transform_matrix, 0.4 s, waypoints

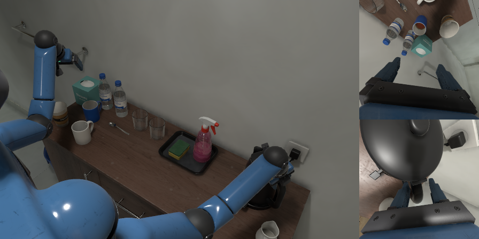R 738 -445 187, 44 -16 -88, 75 -47 46, 50. L 635 527 364, 48 27 -84, -57 82 -6, 94. Camera -27 -469 1059, 63 39 -67, 55 -83 4
right matrix: 0.491 0.752 0.440 0.738 0.866 -0.474 -0.157 -0.445 0.091 0.458 -0.884 0.187; gripper: 0.050
left matrix: -0.672 -0.568 0.476 0.635 -0.504 0.821 0.268 0.527 -0.543 -0.060 -0.837 0.364; gripper: 0.094

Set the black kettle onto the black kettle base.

right matrix: 0.486 0.754 0.442 0.697 0.869 -0.470 -0.155 -0.437 0.091 0.460 -0.883 0.264; gripper: 0.087
left matrix: -0.671 -0.568 0.477 0.635 -0.504 0.821 0.268 0.527 -0.544 -0.060 -0.837 0.365
